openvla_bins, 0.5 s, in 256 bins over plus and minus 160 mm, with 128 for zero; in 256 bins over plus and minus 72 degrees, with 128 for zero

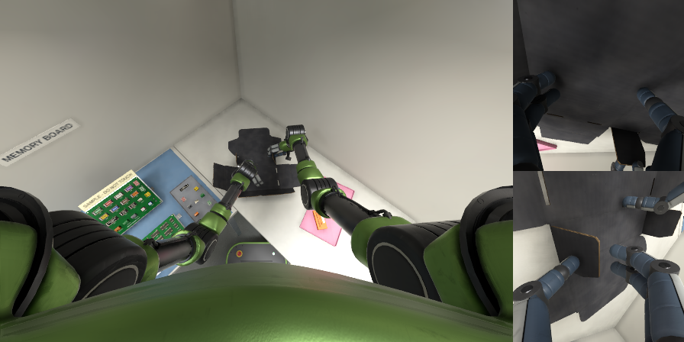R 92 -97 1025, -63 30 72, -78 -14 -62, 37, tips 0 -32 147, 12 22 147, -12 22 147. L 3 25 1017, 32 35 88, -33 -83 45, 95, tips 0 56 145, 12 -58 145, -12 -54 146. Base. Head 0 63. Camera 938, 0 -45 -89

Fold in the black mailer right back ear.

136 128 140 127 142 123 28 128 140 127 128 123 128 128 123 128 128 128 128 128 128 128 188 128 128 128 128 127 128 128 128 128 128 128 128 128 128
